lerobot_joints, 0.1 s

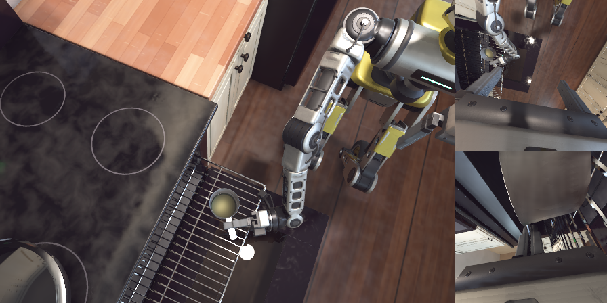R joints 69 6 -142 43 -150 91 -128, 597 -331 68, 53 -85 0, 0 0 -100, 3. L joints 148 -16 -129 36 -16 111 -135, 400 -54 557, 0 0 -100, 0 100 0, 110. Torso joints 257. Camera 701 -340 1019, -33 -9 -94, -40 92 5
{"right_j1.pos": 68.5, "right_j2.pos": 6.3, "right_j3.pos": -141.9, "right_j4.pos": 43.4, "right_j5.pos": -150.3, "right_j6.pos": 90.9, "right_j7.pos": -128.2, "right_grip.pos": 2, "left_j1.pos": 148.1, "left_j2.pos": -15.9, "left_j3.pos": -129.5, "left_j4.pos": 35.7, "left_j5.pos": -16.2, "left_j6.pos": 111.1, "left_j7.pos": -135.2, "left_grip.pos": 100, "t1.pos": 257.1}

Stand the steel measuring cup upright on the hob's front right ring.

{"right_j1.pos": 68.8, "right_j2.pos": 6.5, "right_j3.pos": -142.0, "right_j4.pos": 43.9, "right_j5.pos": -150.2, "right_j6.pos": 91.1, "right_j7.pos": -128.2, "right_grip.pos": 0, "left_j1.pos": 148.1, "left_j2.pos": -15.9, "left_j3.pos": -129.5, "left_j4.pos": 35.7, "left_j5.pos": -16.2, "left_j6.pos": 111.1, "left_j7.pos": -135.2, "left_grip.pos": 100, "t1.pos": 257.1}
